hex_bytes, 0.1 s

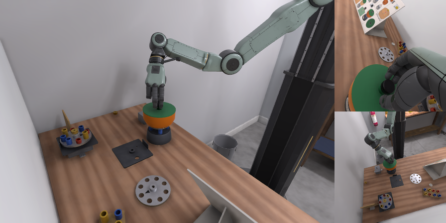R -25 348 716, 0 100 0, -6 0 -100, 39, tips 19 27 149, 31 85 150, 8 85 150, -13 48 80. Base. Camera 1401, 2 48 88, 100 -3 0

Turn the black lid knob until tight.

8078008078068067EBAA6800800800800800800800800800800800800800800800
